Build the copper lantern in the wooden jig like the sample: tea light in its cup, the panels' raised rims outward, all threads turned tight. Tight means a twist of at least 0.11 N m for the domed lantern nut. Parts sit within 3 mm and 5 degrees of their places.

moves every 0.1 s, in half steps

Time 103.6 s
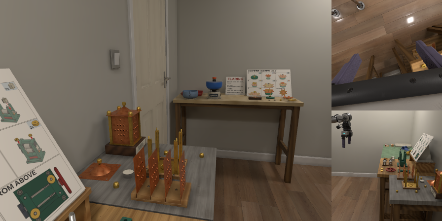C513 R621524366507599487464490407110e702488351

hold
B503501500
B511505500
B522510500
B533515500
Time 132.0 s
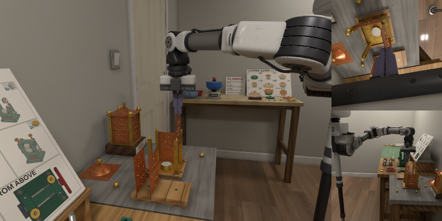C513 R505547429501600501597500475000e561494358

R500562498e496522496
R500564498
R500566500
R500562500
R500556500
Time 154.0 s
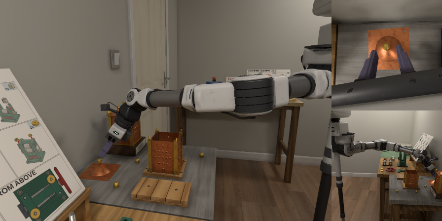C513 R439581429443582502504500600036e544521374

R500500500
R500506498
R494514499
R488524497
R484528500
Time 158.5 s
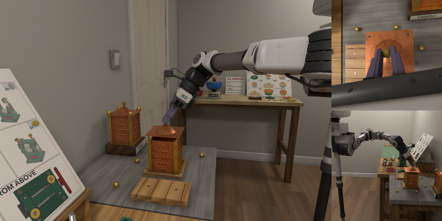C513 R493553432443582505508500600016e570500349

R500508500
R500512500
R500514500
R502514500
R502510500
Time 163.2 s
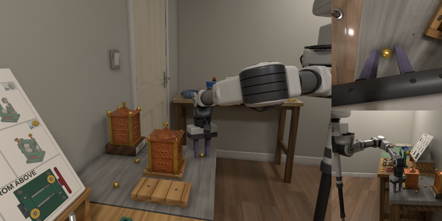C513 R530597454501600500404501473034e548515368

hold
hold
R500500500500500502466
hold
hold
hold
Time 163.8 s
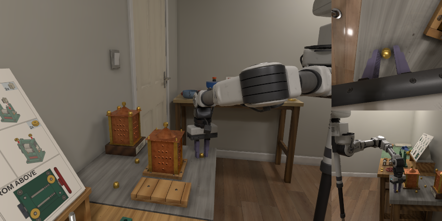C513 R530598454500600500404500473027e548515368

hold
hold
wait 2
R500488500500482500500
R500476500500462500500
R498462500500438500500e504484496
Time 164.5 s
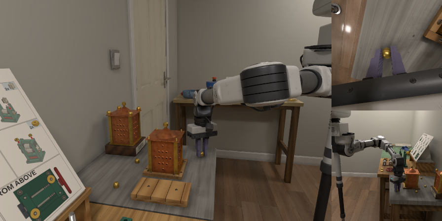C513 R530595454500600500408500461017e549514367

R498454498500422498500e504478498
R496448496500410498500e506476495
R491446495500404500500e508472495
R487444491500402500500
R483444490500402500500
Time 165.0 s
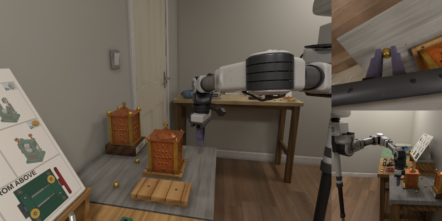C513 R529584454500600500454500411017e550508366

R481446488500400500500e510466497
R476450486500400500500e510466497
R472452483500400500500e512468495
R468456479500402500500e513466495
R465460478500402500500e514464497
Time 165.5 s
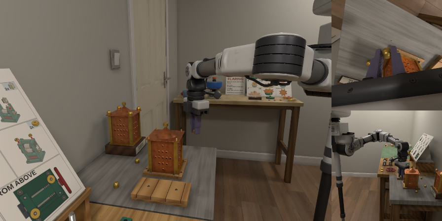C513 R523570450500600500539500408017e553500364

R463460478500402500500e512466499
R461462476500400500500e512468499
R461464476500402500500e512466501
R463468478500408500500e510468503
R468470481500420500500e508472503
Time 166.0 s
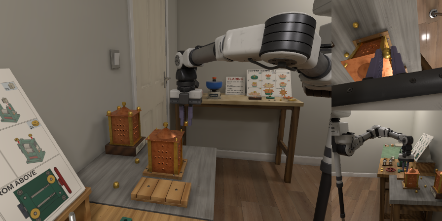C513 R513561444501600500596499470017e556491364

R476480484500438500500e506478503
R485488490500456500500
R491494493498476502500
R496498498498490500500
R500500500500498500500
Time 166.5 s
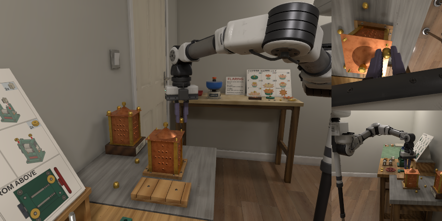C513 R508557441501600499599500513017e557487365

hold
hold
R500512500
R500524498
R500528498
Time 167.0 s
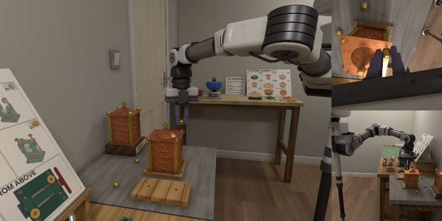C513 R508559441501600500599499513017e557489365

R500522500
R500518500
R500518500
R500516500
R500514500
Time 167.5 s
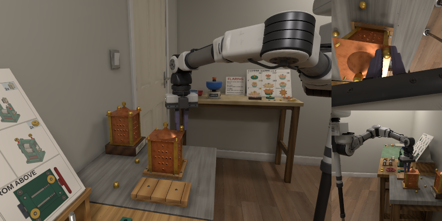C513 R509564441501600500599499513017e556492364

R500510500
hold
hold
R500504500500548500500e498508500
R500504500500598500500
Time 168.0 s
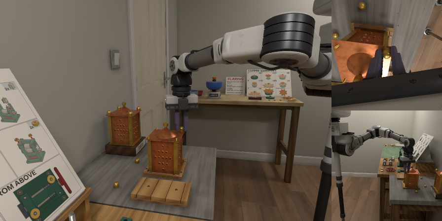C513 R509565441501600500599499511017e556492364

R500504500500624500500e495528494
R500504500500626500500
R500504500500626500500e496524496
R500504500500626500500
R500504500500626500500e496522498
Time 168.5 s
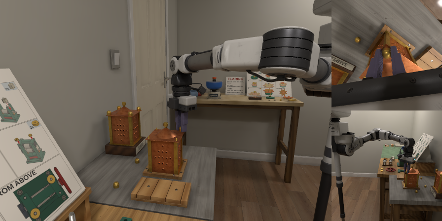C513 R509565441500600500557500418017e555499363

R498504500500628500500
R498504500500628500500e496522498
R498504500500626500500
R498504500500626500500e498518498
R498504500500626500500
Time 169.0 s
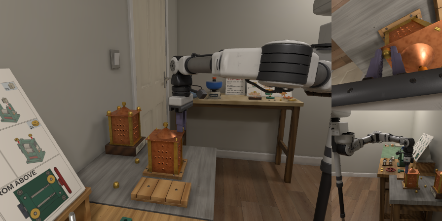C513 R509565441500600500443500418017e554504362

R498504500500626500500e498514500
R500504500500626500500
R500504500500626500500e498514500
R500504500500626500500
R500504500500628500500e496516502
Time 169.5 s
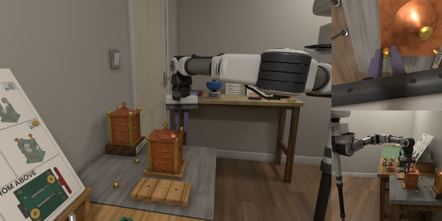C513 R509565441500600500400500503017e554508362

R500502500500628500500
R500502500500626500500e498514500
R500502500500626500500
R500502500500626500500e500510498
R500502500500626500500
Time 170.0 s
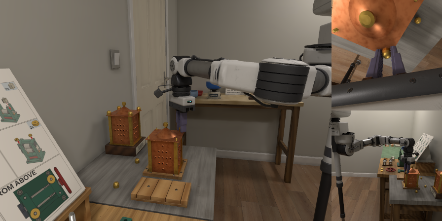C513 R509565441501600500468500595017e554512362

R500502500500626500500e498508502
R500502500500626500500
R500502500500624500500e498508502
R500502500500616500500
R500502500500576500500
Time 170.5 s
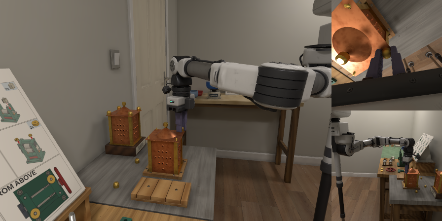C513 R509565441501600500569500572017e553515362

R500502500500532500500
hold
hold
R500502500500498500510
R500502500500498500506
hold
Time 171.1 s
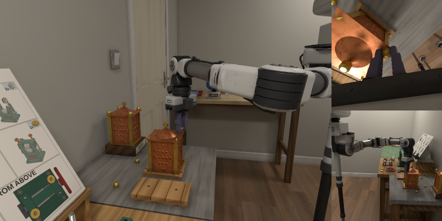C513 R509565441501600500579500562017e553515362

hold
R500500500500492500500
R500500500500454500500e502488498
R500498500500412500500
R500498500500388500500e500484502
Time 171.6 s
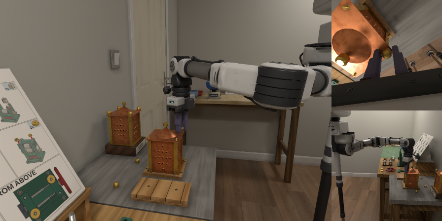C513 R509565441501600500556500583023e553514362

R500500500500382500500
R498498500500382500500
R498496500500382500500e500484502
R500498500500382500500
R500498500500382500500
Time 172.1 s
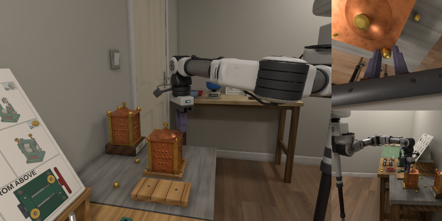C513 R508565441501600500467500594023e554511362

R500500500500382500500e500486502
R500500500500382500500
R502500500500382500500e504482498
R502500500500382500500
R500500500500382498500e500486502
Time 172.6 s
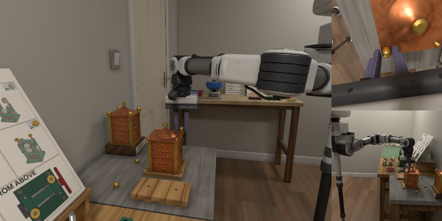C513 R509565441500600500402500519023e554508361

R498500500500382498500
R498500500500382500500e502480502
R500500500500382500500
R502500500500382500500e502482502
R500500500500382500500
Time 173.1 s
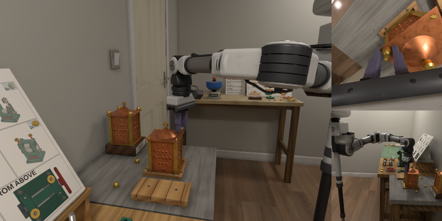C513 R509565441501600500442501418023e554504362

R500500500500382500500e502478504
R500500500500382500500
R500500500500382500500e503474506
R500500500500382500500
R500500500500382500500e503476506
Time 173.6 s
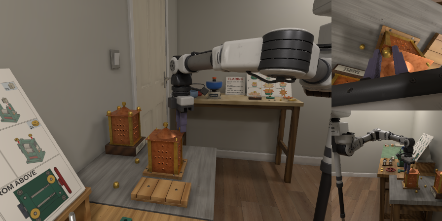C513 R508565441500600500541500409023e555498363

R502500500500382500500
R500500500500382500500e504476504
R500500500500382500500e505472506
R500500500500382500500
R500500502500390500500e503476508
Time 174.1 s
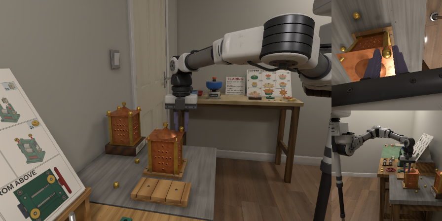C513 R509565441500600500599499490023e556492364

R500500500500430500500
R500500500500472500500
hold
hold
R500500500500500500477
hold
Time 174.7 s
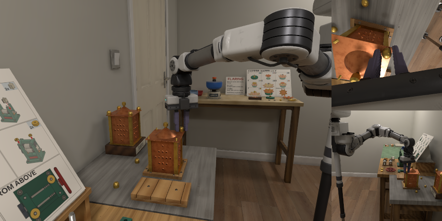C513 R509565441501600500598500521023e556490365

hold
hold
R500500500500508500500
R500500500500546500500e500508496
R500500500502590500500
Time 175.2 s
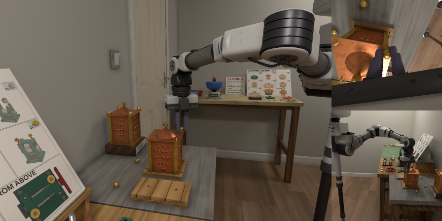C513 R509565441501600500599500517016e556491365

R500500500502614500500e497526492
R500500500500618500500
R500500500500618500500e496522496
R500500500500618500500
R498500500500618500500e497522494
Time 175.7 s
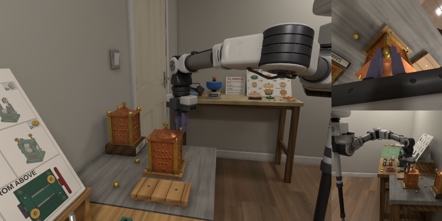C513 R509565441501600500560500420016e555497363

R498500500500618500500
R498500500500618500500e498520496
R498500500500618500500
R498500500500618500500e498516498
R498500500500618500500
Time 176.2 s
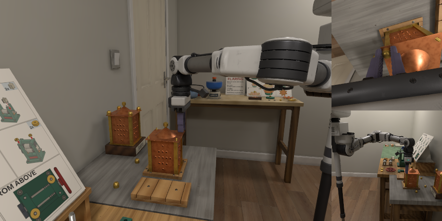C513 R509565441501600500461500408016e554503362

R498500500502618500500e498518498
R498500500502618500500
R498500500500618500500e498516498
R498500500500618500500e498510500
R498500502500618500500
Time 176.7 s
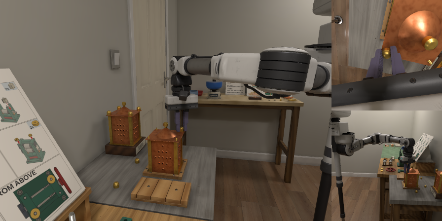C513 R509565441501600500401501487016e554507362

R500500502500618500500e498514500
R500500500502618500500
R500500500502618500500e502510496
R500500500500618500500
R500500500500618500500e500510498
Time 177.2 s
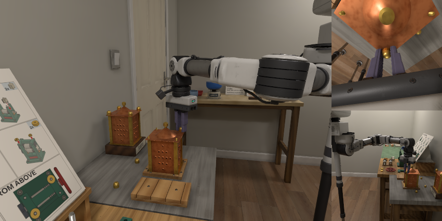C513 R509565441501600500431501572016e553511362

R500500500500618500500
R500500500500618500500e498508502
R500500500500618500500
R500500500500618500500e500504500
R500500500500618500500
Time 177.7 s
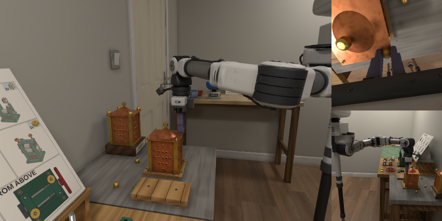C513 R508565441500600500537500593016e553514362

R500500500500610500500e500504500
R500500498500572500500
hold
hold
R500500498500500500500
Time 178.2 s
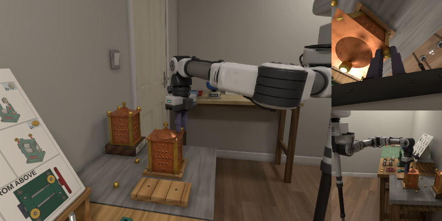C513 R509565441500600500579500561016e553514362

hold
hold
R500500498500498500510
R500500498500498500507
hold
hold
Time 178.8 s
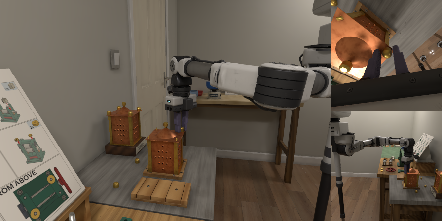C513 R508565441500600500579500561026e553514362

R500500500500492500500
R500500502500454500500
R500500502500410500500e500494500
R500500500500386500500
R500500500500382500500e502490498
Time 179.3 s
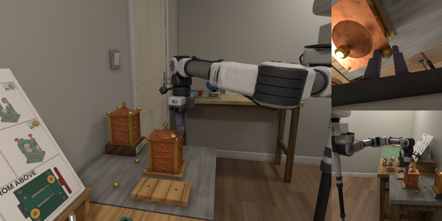C513 R508565441500600500547500588023e553514362

R500500500500382500500
R500500500500382500500e500486502
R500500500500382500500
R500500500500382500500e502484500
R500500500500382500500
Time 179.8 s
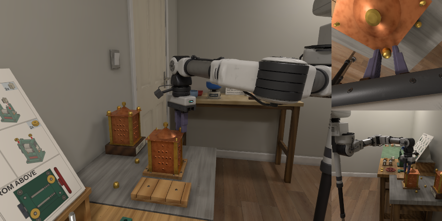C513 R508565441501600500439500580023e554511362

R500500500500382500500e500486502
R500500500500382500500
R500500500500382500500e502484500
R500500500500382500500
R500500500500382500500e502480502
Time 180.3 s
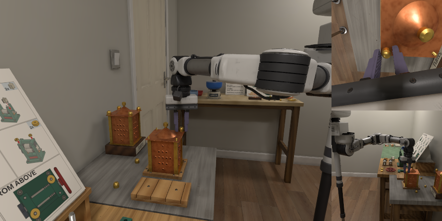C513 R508565441501600500401501488023e554508362

R500500500500382500500
R500500500500382500500
R502498500500382500500e502482502
R500500500500382500500
R500500500500382500500e502476504
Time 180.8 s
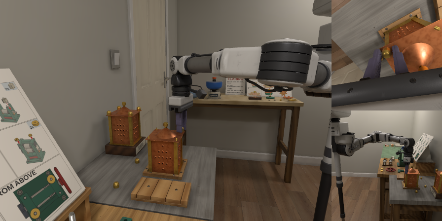C513 R509565441500600500461500408023e554503362

R500502500500382500500
R500500500500382500500e502478504
R500500500500382500500
R500498500500382500500e504478502
R500500500500382500500
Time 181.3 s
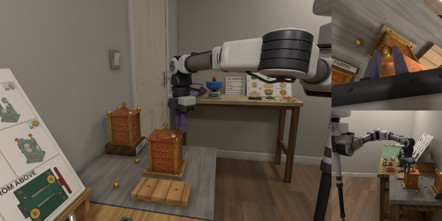C513 R508565441500600500559499420023e555498363

R500500500500382500500e505472506
R500500500500382500500
R500500500500382500500e505472506
R500500500500390500500
R500500500500428500500
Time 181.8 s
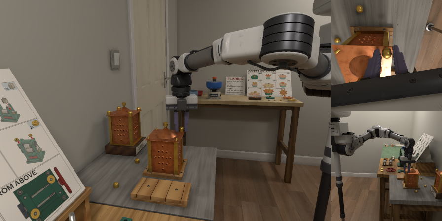C513 R508565441501600500600499509023e556492364

R500500500500470500500
hold
hold
R500500500500502500477
hold
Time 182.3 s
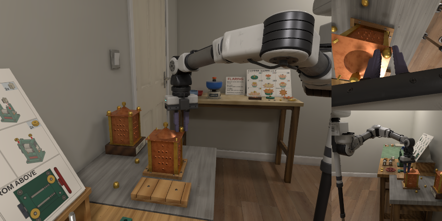C513 R508565441501600500598499522023e556491365

hold
hold
hold
hold
R500500500500508500500
R500500500500546500500e500506498
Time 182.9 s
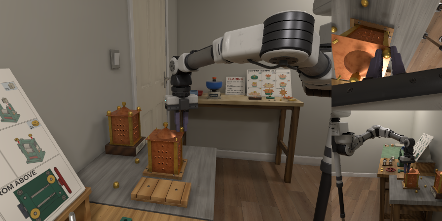C513 R509565441501600500598499521017e556491364

R500500500500588500500
R500500502500612500500e497524492
R500500502502618500500
R500500502502618500500e497522494
R500500500502618500500
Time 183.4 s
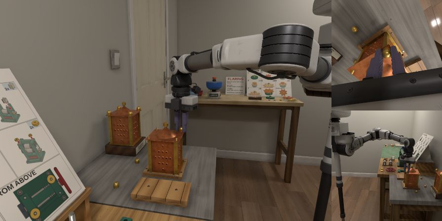C513 R509565441501600500576499435017e555497363

R500500500500618500500e498520496
R500500500500618500500
R500500502500618500500e498520496
R500500500500618500500
R500500500500618500500e498516498
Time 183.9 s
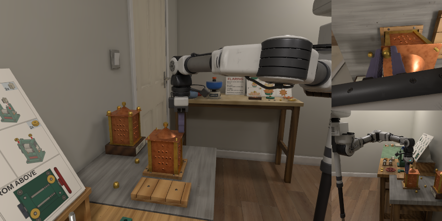C513 R509565441501600500482500402017e554503362

R500500500500618500500
R500500500500618500500e498516498
R500500500500618500500
R500500500500620500500e500512498
R500500500500620500500
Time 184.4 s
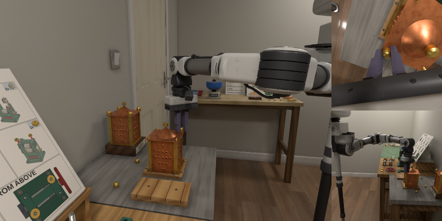C513 R509565441500600500410500456017e554507362

R500500500500618500500e500512498
R500500500500618500500
R500500500500618500500e500510498
R500500500500618500500
R500500500500618500500e498508502
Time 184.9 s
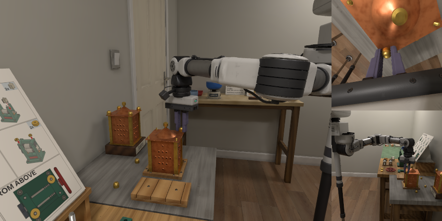C513 R509565441500600500423500564017e554511361

R500500500500618500500
R500500500500618500500e498508502
R500500500500618500500
R500500500500618500500e496508504
R500500500500618500500
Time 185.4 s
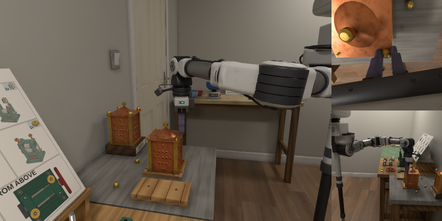C513 R509565441500600500507500600017e553514361

R500500500500618500500e496506504
R500500500500612500500
R500500500500572500500
R500500500500530500500
hold
